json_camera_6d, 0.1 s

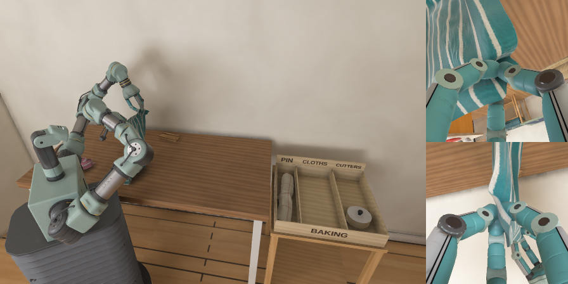R -433 -64 1332, 22 29 93, -59 -72 37, 0, tips 0 -5 148, 8 5 148, -7 3 149. L -397 -178 1504, 42 82 38, 33 -53 78, 0, tips 0 7 146, 7 -1 145, -8 -6 147. Base. Camera 1880, -2 -83 -55
{"right": {"position": [-0.433, -0.064, 1.332], "rotation": [-0.775, 0.632, -0.012, -0.592, -0.718, 0.366], "gripper": 0.000, "thumb": [0.000, -0.005, 0.148], "index": [0.008, 0.005, 0.148], "middle": [-0.007, 0.003, 0.149]}, "left": {"position": [-0.397, -0.178, 1.504], "rotation": [-0.843, 0.200, 0.499, 0.335, -0.531, 0.779], "gripper": 0.000, "thumb": [0.000, 0.007, 0.146], "index": [0.007, -0.001, 0.145], "middle": [-0.008, -0.006, 0.147]}, "base": [0.000, 0.000, 0.000]}

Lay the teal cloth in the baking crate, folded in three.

{"right": {"position": [-0.407, -0.038, 1.344], "rotation": [-0.754, 0.657, -0.014, -0.601, -0.681, 0.417], "gripper": 0.018, "thumb": [0.000, 0.014, 0.136], "index": [-0.015, -0.009, 0.132], "middle": [0.018, -0.010, 0.131]}, "left": {"position": [-0.372, -0.153, 1.515], "rotation": [-0.842, 0.209, 0.497, 0.326, -0.535, 0.779], "gripper": 0.005, "thumb": [0.000, -0.006, 0.138], "index": [-0.010, 0.006, 0.134], "middle": [0.011, 0.006, 0.133]}, "base": [0.000, 0.000, 0.000]}
